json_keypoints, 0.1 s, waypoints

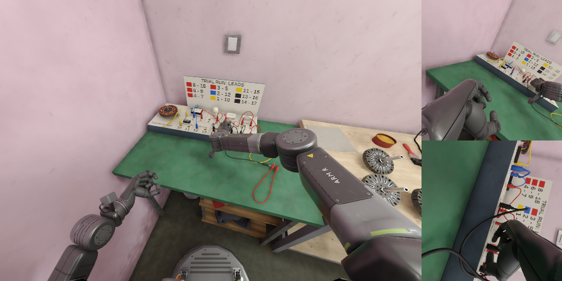R 676 -124 921, 45 -77 -45, 87 50 1, 11, tips 17 28 106, 18 66 108, 6 43 73, -10 39 63, -21 39 58. L 343 197 961, 44 -77 -47, -87 -50 0, 11, tips 18 -28 106, 18 -66 108, 7 -43 74, -10 -40 66, -22 -39 59. Base. Head 0 45. Camera 74 1 1458, 70 0 -71, 0 -100 0
{"right": {"points": [622.2, -31.3, 974.9, 662.9, -131.4, 920.4, 690.0, -115.7, 920.8], "thumb": [17.0, 28.2, 106.2], "index": [17.6, 65.6, 108.1], "middle": [6.4, 43.5, 72.9], "ring": [-10.0, 39.4, 62.6], "little": [-21.3, 39.3, 57.7]}, "left": {"points": [290.4, 289.1, 1017.1, 329.9, 189.3, 961.2, 357.0, 204.9, 961.2], "thumb": [17.5, -28.5, 106.3], "index": [17.5, -66.1, 108.1], "middle": [6.5, -43.3, 73.9], "ring": [-9.9, -39.9, 66.2], "little": [-21.5, -39.4, 59.4]}, "base": [0.0, 0.0, 0.000], "head": [-0.001, 0.784]}

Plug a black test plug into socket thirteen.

{"right": {"points": [617.6, -24.3, 980.8, 657.9, -124.5, 926.2, 685.8, -108.3, 926.6], "thumb": [17.2, 27.6, 106.1], "index": [17.6, 66.3, 108.1], "middle": [6.4, 43.6, 73.7], "ring": [-10.1, 38.8, 63.7], "little": [-20.9, 39.4, 58.7]}, "left": {"points": [290.9, 288.7, 1017.8, 329.6, 189.0, 961.2, 357.1, 204.7, 961.2], "thumb": [17.5, -28.4, 106.3], "index": [17.0, -67.2, 107.7], "middle": [6.5, -43.3, 74.0], "ring": [-9.9, -40.8, 66.1], "little": [-21.1, -39.5, 58.4]}, "base": [-0.2, 0.1, 0.000], "head": [-0.015, 0.776]}
